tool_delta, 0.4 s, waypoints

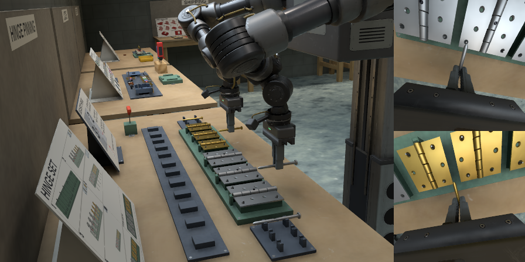R 95 453 1396, 0 100 0, -22 0 97, 5. L 200 453 1052, 0 100 0, -22 0 97, 7. Base. Camera 514, -2 31 95, 100 6 0

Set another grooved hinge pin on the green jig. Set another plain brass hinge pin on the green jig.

R487450519500500500495 L483544517500500500493 B500500500
